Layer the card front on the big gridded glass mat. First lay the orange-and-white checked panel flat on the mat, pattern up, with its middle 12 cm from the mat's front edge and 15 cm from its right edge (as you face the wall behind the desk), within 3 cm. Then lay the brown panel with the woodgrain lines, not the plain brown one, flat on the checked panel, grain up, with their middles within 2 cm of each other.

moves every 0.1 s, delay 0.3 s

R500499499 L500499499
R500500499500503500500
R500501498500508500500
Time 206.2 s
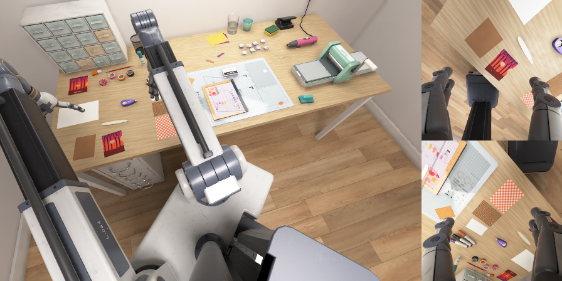C564 R456637385500600500450500413126t500425646i512574647m488574647e466584363 L362645342500600499550500586126t500575645i512426647m488426647e377587323

R499504497500516500500 L501498499
R498507496501522499500
R497509495501527499500
R497510495500530500500
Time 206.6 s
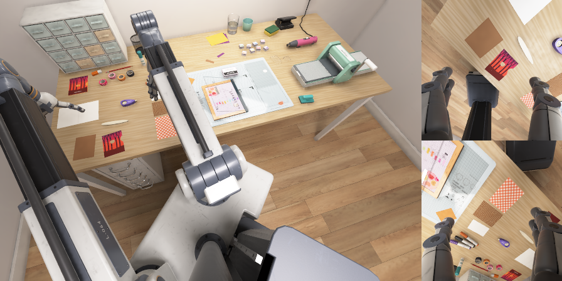C564 R456638385500600500440500420126t500425646i512574647m488574647e466585363 L362645342501600499550501586126t500575645i512426647m488426647e377587323

R497510495500532500500
R496510495501532499500
R496510495501532499500
R497510495500532500500
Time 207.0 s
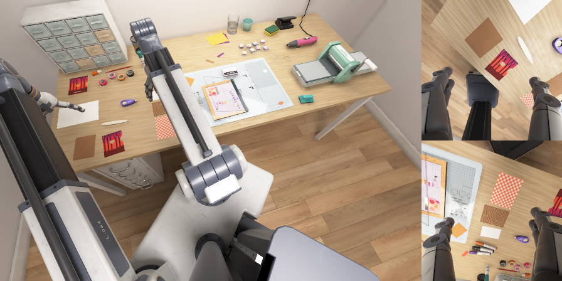C564 R454643383501600500412501453126t500425646i512574647m488574647e464588361 L362645342501600499550500586126t500575645i512426647m488426647e377587323

R497511495500532500500
R497511495500532500500
R497510495500532499500
R497510495500532499500
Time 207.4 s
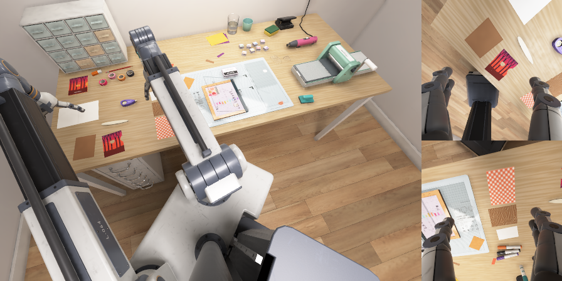C564 R453648382502600500400502493126t500425646i512574647m488574647e463591360 L362645342501600499550500586126t500575645i512426647m488426647e377587323

R497511495500532499500
R497511495501532500500
R496511495500532500500
R496511495500532500500
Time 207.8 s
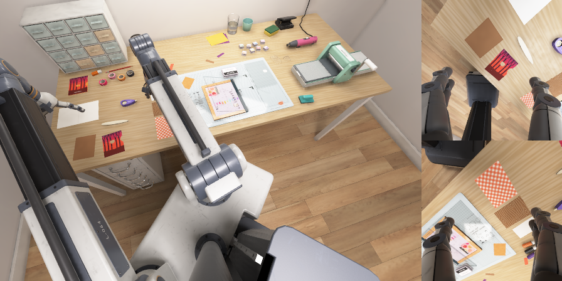C564 R451654380503600498411503545126t500425646i512574647m488574647e461597359 L362645342501600499550500586126t500575645i512426647m488426647e377587323

R497511495500532500500
R497511494500532500500
R497511495500533500500
R497512495500533500500
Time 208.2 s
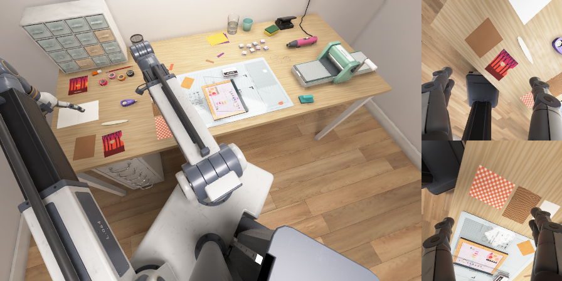C564 R449659378502600497441503581126t500425646i512574647m488574647e460601358 L362645342501600499550500586126t500575645i512426647m488426647e377587323

R497512495499533500500
R497512495499532500500
R497512495500532500500
R497512495500533500500
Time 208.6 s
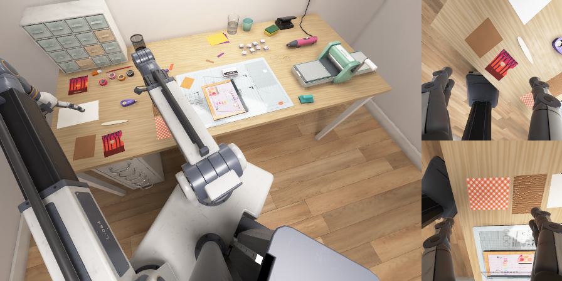C564 R447665376500600496486504599126t500425646i512574647m488574647e460605357 L362645342501600499550500586126t500575645i512426647m488426647e377587323

R497512495500533500500
R496513495500533500500
R496513495500533501500
R497513495500533501500
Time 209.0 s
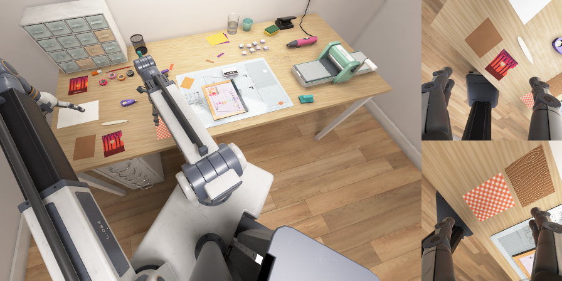C564 R446670375499600495529505596126t500425646i512574647m488574647e459609356 L362645342501600499550500586126t500575645i512426647m488426647e377587323

R497513495500533501500
R497514494500533500500
R497515495500531500500
R497515496500529501500
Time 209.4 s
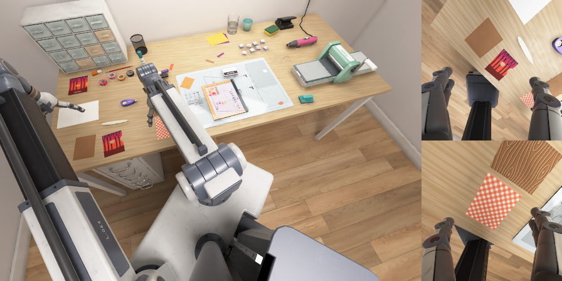C564 R444677373495600496575506566126t500425646i512574647m488574647e460615354 L362645342501600499550500586126t500575645i512426647m488426647e377587323

R498513497500523501500
R499512497500516500500
R500507497500509500500
R500502498
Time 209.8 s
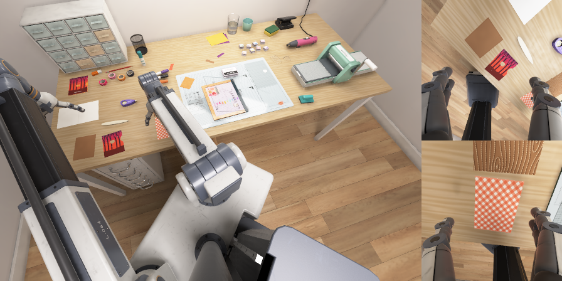C564 R442684372493600498595507530126t500425646i512574647m488574647e460620351 L362645342501600499550500586126t500575645i512426647m488426647e377587323

hold
hold
R501499499
hold
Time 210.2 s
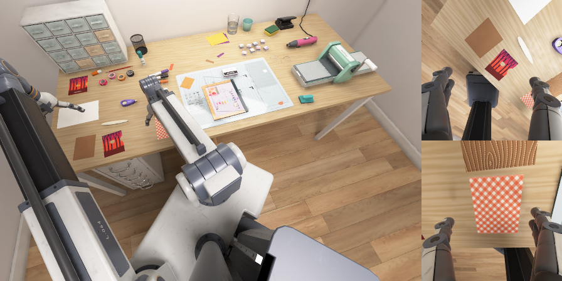C564 R442686371493600498597507523126t500425646i512574647m488574647e459622351 L362645342501600499550500586126t500575645i512426647m488426647e377587323

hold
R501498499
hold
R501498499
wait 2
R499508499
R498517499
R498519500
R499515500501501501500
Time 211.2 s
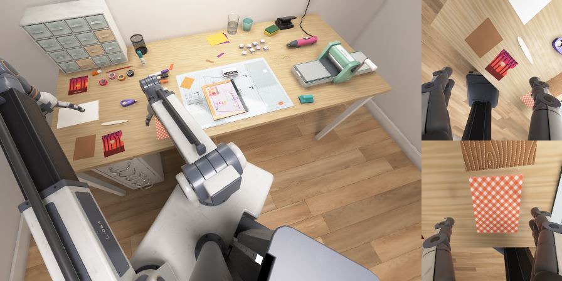C564 R442686371493600498597507523126t500425646i512574647m488574647e460623351 L362645342501600499550500586126t500575645i512426647m488426647e377587323

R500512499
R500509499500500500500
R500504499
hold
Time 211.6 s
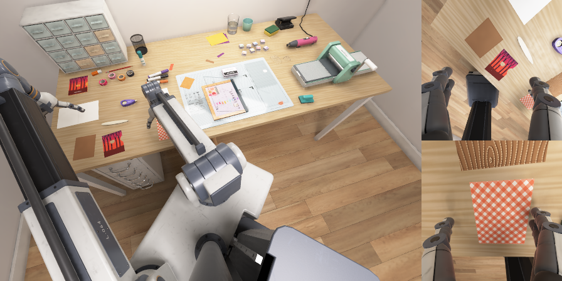C564 R442694371493600499597507522126t500425646i512574647m488574647e459629351 L362645342501600499550500586126t500575645i512426647m488426647e377587323

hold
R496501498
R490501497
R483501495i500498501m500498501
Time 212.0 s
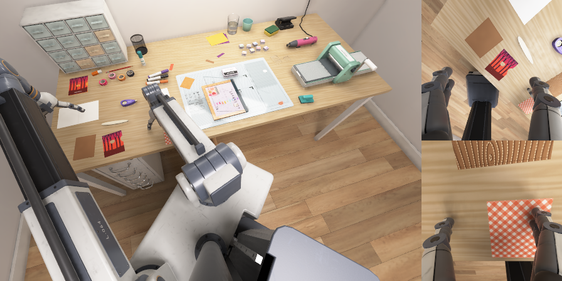C564 R441696371494600499597506522126t500425646i512575646m488575646e458629351 L362645343501600499550500586126t500575645i512426647m488426647e377587323

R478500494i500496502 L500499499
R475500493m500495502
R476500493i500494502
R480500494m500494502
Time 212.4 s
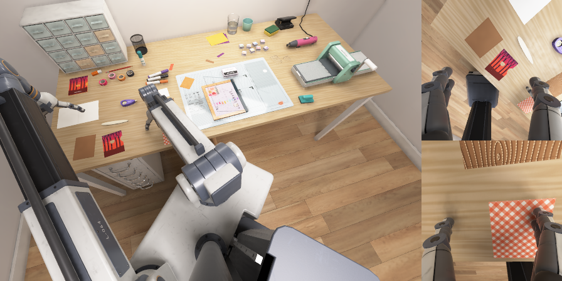C564 R438696370494600499597506522126t500425646i512577645m488577645e455630351 L362645342501600499550500586126t500575645i512426647m488426647e377587323

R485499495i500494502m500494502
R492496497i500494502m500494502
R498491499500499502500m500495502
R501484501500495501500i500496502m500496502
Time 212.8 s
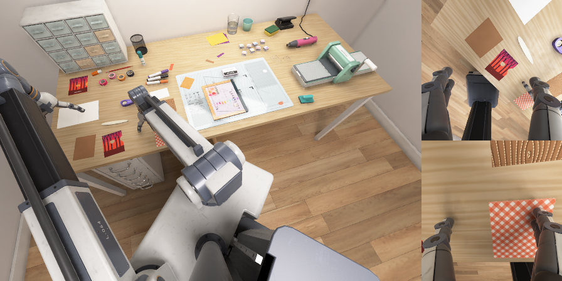C564 R427696368494600499597506522126t500425645i512576646m488576646e446630349 L362645342501600499550500586126t500575645i512426647m488426647e377587323

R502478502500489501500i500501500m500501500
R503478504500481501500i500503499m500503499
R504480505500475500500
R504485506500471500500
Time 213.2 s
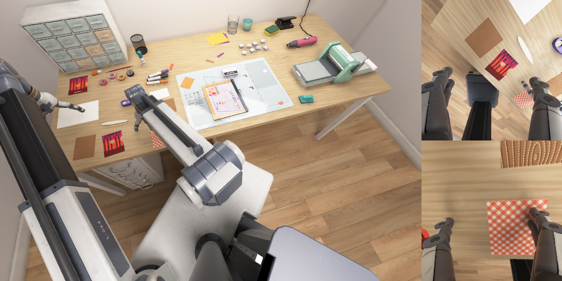C564 R426691368494600499596507527126t500425646i512570648m488570648e446625350 L362645342501600499550500586126t500575645i512426647m488426647e377587323

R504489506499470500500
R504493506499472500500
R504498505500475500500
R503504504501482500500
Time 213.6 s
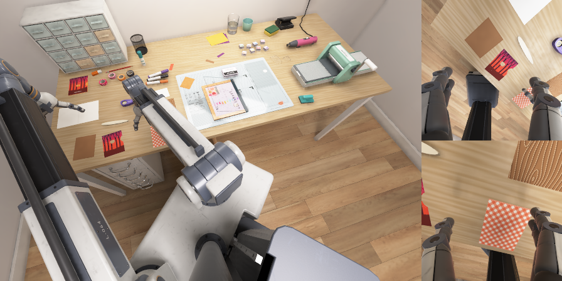C564 R427685370494600497582507556126t500425646i512573647m488573647e447621352 L362645342501600499550500586126t500575645i512426647m488426647e377587323

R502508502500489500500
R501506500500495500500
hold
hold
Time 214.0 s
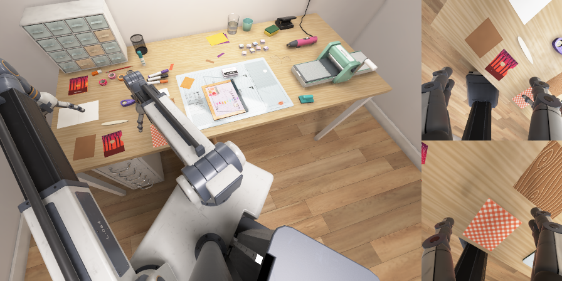C564 R429685373496600494556507583126t500425645i512574647m488573647e447622356 L362645342501600499550500586126t500575645i512426647m488426647e377587323

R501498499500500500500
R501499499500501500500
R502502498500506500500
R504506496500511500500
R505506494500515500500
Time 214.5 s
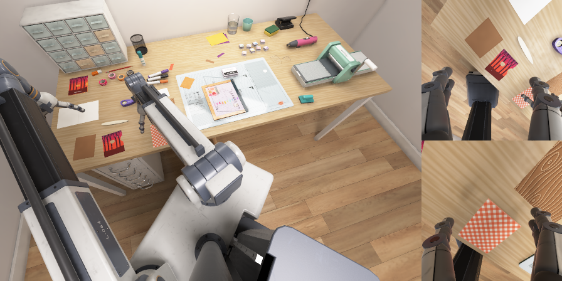C564 R429686373496600494553507584126t500425645i512574647m488573647e447622356 L362645342501600499550500586126t500575645i512426647m488426647e377587323

R505504493500517500500
R506503494500518500500
R506503494500518500500
R506504493501518500500
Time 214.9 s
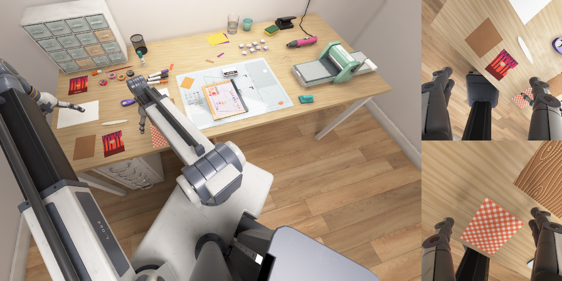C564 R431689371495600495567507574126t500425645i512574647m488573647e449624354 L362645342501600499550500586126t500575645i512426647m488426647e377587323

R506504493501517500500
R506503493500517500500
R505503494500518500500
R505505494500517500500
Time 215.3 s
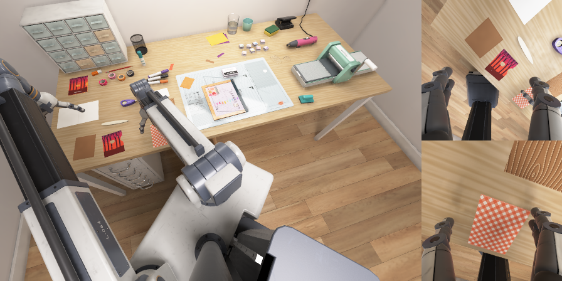C564 R433691369494600497584507553126t500425645i512574647m488573647e452626350 L362645342501600499550500586126t500575645i512426647m488426647e377587323

R505507494500515500500
R503508496500509500500
R501508497
R495505495500501500500
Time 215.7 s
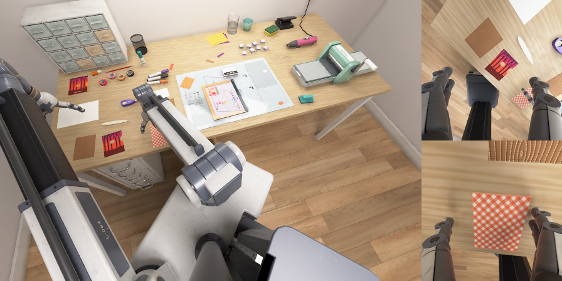C564 R435693366493600498595507530126t500425645i512574647m488573647e454628347 L362645342501600499550500586126t500575645i512426647m488426647e377587323

R490502490
R483500484
R478500480
R476499478499500502500i500497502
